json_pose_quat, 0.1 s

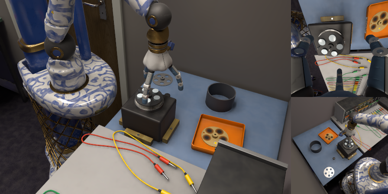R 414 167 960, 0 0 -100, 98 -21 0, 142, tips 0 -79 147, 69 40 147, -69 40 147. Base. Camera 921 -311 1516, -58 49 -65, 65 76 -1
{"arm": {"position": [0.414, 0.167, 0.960], "rotation": [0.001, 0.778, 0.628, 0.001], "gripper": 0.142, "thumb": [0.000, -0.079, 0.147], "index": [0.069, 0.040, 0.147], "middle": [-0.069, 0.040, 0.147]}, "base": [0.000, 0.000, 0.000]}

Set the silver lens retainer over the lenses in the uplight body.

{"arm": {"position": [0.397, 0.186, 0.966], "rotation": [0.001, 0.739, 0.674, 0.001], "gripper": 0.122, "thumb": [0.000, -0.067, 0.147], "index": [0.058, 0.034, 0.147], "middle": [-0.060, 0.034, 0.147]}}
